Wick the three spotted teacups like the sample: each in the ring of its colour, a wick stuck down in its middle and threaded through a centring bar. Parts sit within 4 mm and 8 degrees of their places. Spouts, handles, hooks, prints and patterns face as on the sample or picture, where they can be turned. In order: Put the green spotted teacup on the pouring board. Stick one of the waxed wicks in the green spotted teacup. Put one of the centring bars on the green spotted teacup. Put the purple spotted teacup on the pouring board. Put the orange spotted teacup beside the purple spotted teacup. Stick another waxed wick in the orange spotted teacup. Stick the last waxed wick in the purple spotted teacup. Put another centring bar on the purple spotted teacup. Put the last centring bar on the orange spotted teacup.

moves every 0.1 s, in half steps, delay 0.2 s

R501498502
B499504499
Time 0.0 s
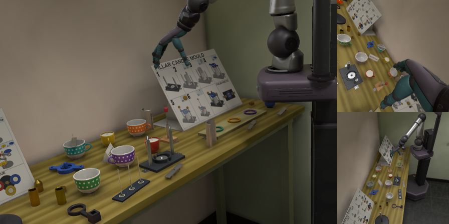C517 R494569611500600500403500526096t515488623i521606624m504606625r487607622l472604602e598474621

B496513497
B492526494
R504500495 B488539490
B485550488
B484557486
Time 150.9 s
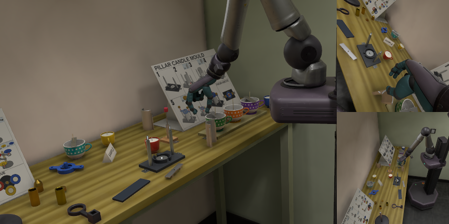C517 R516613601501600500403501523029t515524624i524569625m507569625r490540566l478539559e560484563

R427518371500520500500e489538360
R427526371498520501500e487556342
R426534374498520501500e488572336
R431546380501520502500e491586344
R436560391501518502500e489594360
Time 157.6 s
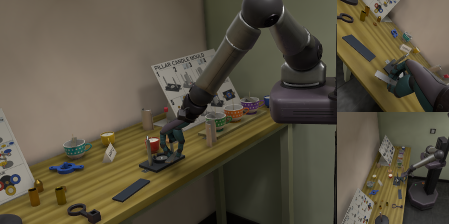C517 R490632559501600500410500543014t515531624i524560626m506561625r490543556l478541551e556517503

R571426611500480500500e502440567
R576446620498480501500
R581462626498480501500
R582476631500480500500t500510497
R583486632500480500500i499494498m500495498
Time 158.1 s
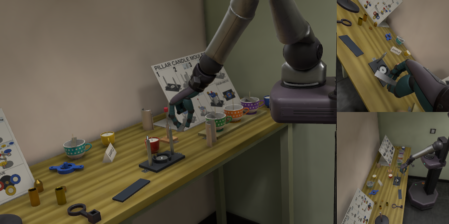C517 R501614577500600500405500532014t515531624i524560626m506561625r490543556l478541551e559501517

R583492632500478500500
R583496632500478500500
R583498632500480500500t501510497
R583498632500480500500
R585498633500480500500e437528664
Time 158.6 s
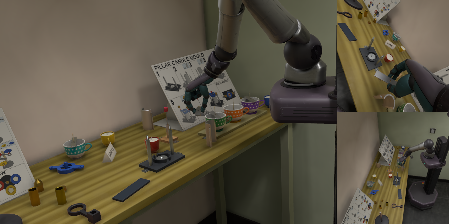C517 R516611602500600500402500518014t514531624i524560625m506561625r490543556l478541551e543501535

R585498633499480498500e451534666
R585498633499480498500e465538669
R585500633499480498500t502512497e481540668
R585500633498480501500t502513497i499493498m500494498e494542666
R584500631498480501500e508546661
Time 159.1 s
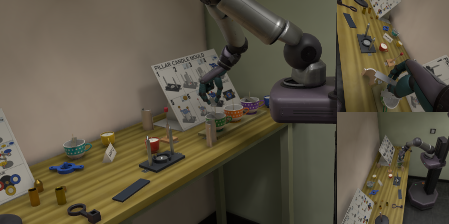C517 R532611627501600500400501504014t514531624i524560625m506561625r490543556l478541551e532507566

R582500628500480500500t502513496e518546652
R579502620500482500500e527546639
R568506604500484500500e529542618
R556512583500488500500e526540596
R539518558501490502500
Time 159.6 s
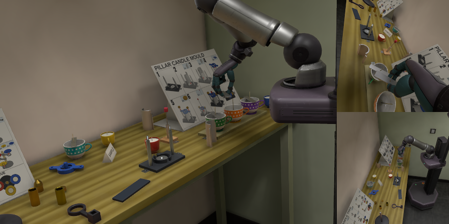C517 R547611652501600500400501490014t514532624i524559625m507561625r490543556l478541551e533515596

R525520536
R513518520
R508514512502498499500
R505510504
R503508501
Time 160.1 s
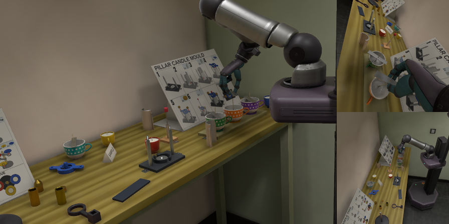C517 R555615664500600500401500484014t514532624i524559626m507561625r490543556l478541551e537521610

hold
hold
hold
hold
hold
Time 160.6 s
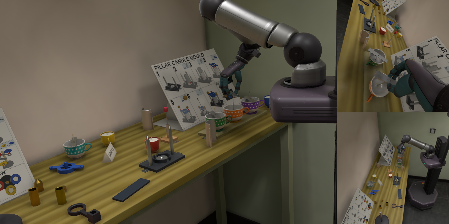C517 R556616665501600500401501483014t514532624i524559626m507561625r490543556l478541551e537522611

hold
R502498496
Rm499493497
hold
R501500497
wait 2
R500506500500502500500
R501512502500504500500
R501518502500506500500
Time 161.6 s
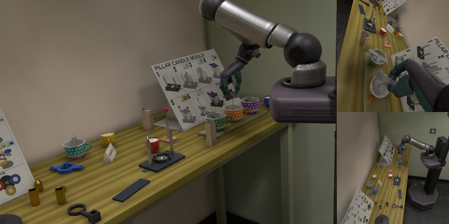C517 R556616664501600500401501483014t514531624i524559626m507561625r490543556l478541551e537522611

R501520502
R502520499
R502520499
R501520497
R502524499e497520509
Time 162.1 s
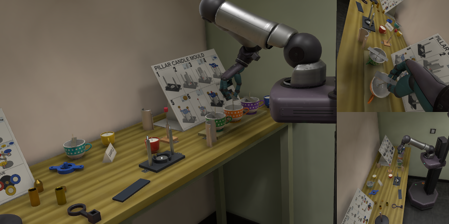C517 R555620665501600500401501486014t514531624i524559626m507561625r490543556l478541551e537524612

R502532499e496526512
R503538501t503513496e496530515
R502540499e497528514
R502534499e499522513
R502528499e497522509
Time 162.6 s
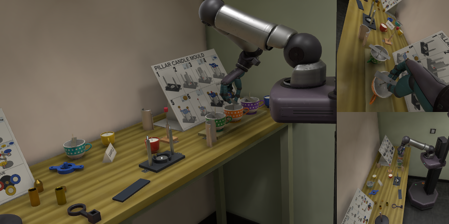C517 R555625665501600500401501486014t515531624i524560626m507561625r490543556l478541551e536527614

R502518499e497516507
R502512499e499510506
hold
hold
hold
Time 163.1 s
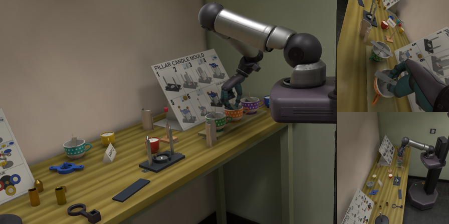C517 R555631665501600500401501486014t516531624i524560626m507561625r490543556l478541551e536531616

Rt501510497i499495498m499495498
Rt500503499i500498499m500498499
Rt500499500i500501500m500501500
Rt500497500i500503500m500504500
Rt500496500i500505500m500505500
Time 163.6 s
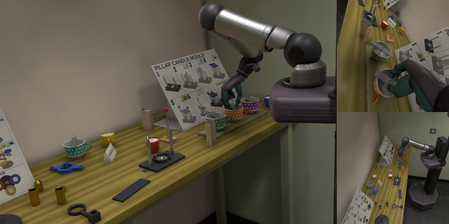C517 R555631665501600500401501486015t515530624i524560625m506561625r490543556l478541551e536531616

Rt500494500i500509500m500507500r500498504l500499502
Rt500497500i500507500r500499503l500498505
Ri499503500r500498506l500499504
Rr500500504
Rr500500504l501500502
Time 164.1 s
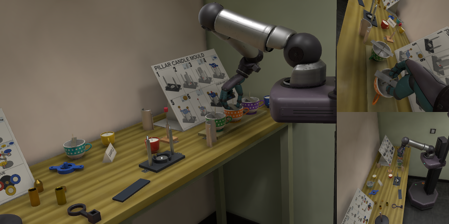C517 R555631665501600500401501486029t515524624i524569625m506569625r490542559l478540555e536531616

Rr500500502
Rr500500502l500500502
Rr500500502l500500502
hold
Rr500499501
R502496499r500499501l501499501
R502488499
R502474499
R501450497
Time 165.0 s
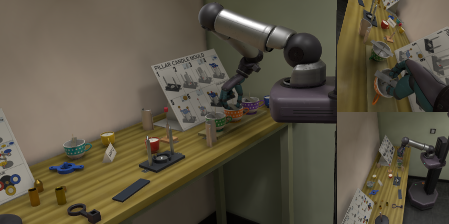C517 R555631665501600500401501486029t515525624i523569625m506569625r490540566l479539559e536531616

R501424497e505456475
R502400499e508442466
R503386498e509438460
R503392498e510442462
R503408498e509452467
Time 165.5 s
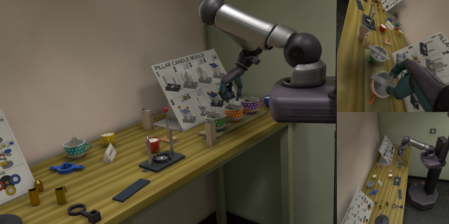C517 R555621665501600500401501486029t515525624i523569625m506569625r490540566l479539560e536525613

R502432499e509466477
R502450499e508476483
R502466499
R502476499
R502484499
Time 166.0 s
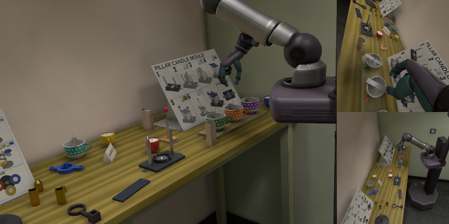C517 R555604665501600500401501486029t515525624i523569625m506569625r490540566l479539560e538516607

hold
R502494499
hold
hold
hold
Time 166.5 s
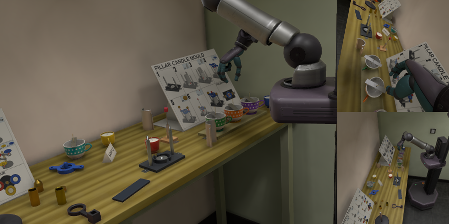C517 R555601665501600500401501486029t515525624i523569625m506569625r490540566l479539560e539514605

hold
hold
hold
hold
hold
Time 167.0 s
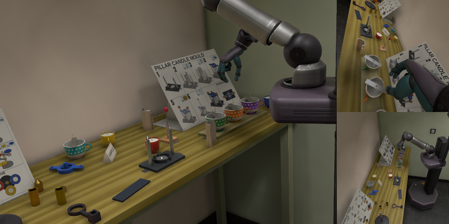C517 R555601665501600500401501486029t515525624i523569625m506569625r490540566l479539560e539514605

hold
hold
hold
hold
hold
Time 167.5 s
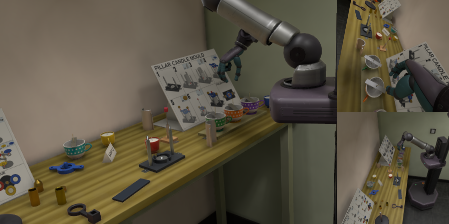C517 R555601665501600500401501486029t515525624i523569625m506569625r490540566l479539560e539514605

done
